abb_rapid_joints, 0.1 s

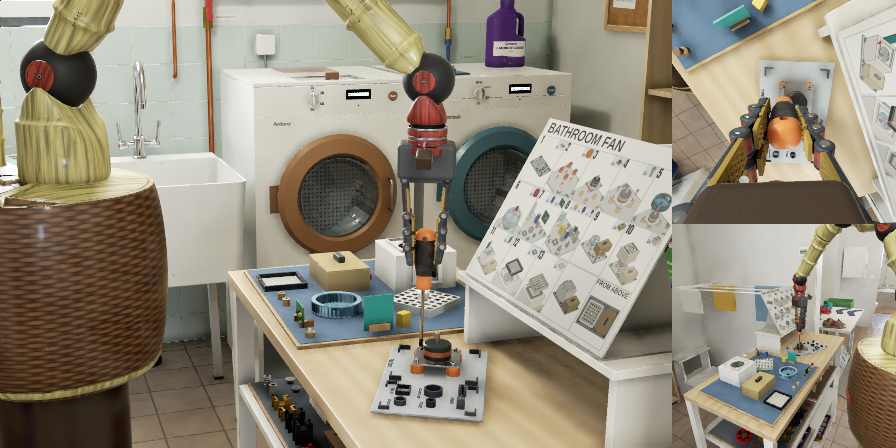R joints 53 30 30 75 0 45 -100, 420 -523 196, 0 0 -100, 72 -70 0, 31. Torso joints 396. Base. Camera -640 -1631 616, 60 76 -24, 78 -62 0
MoveAbsJ [53.4,29.7,30.0,75.1,0.3,44.9,-99.6], vmax, fine, tool0;
g_MoveTo 30.7;
Set_torso [396.2];
Set_base [0.0,0.0,0.0];

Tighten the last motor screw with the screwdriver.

MoveAbsJ [53.3,29.8,30.2,75.2,-0.4,44.4,-70.1], vmax, fine, tool0;
g_MoveTo 21.3;
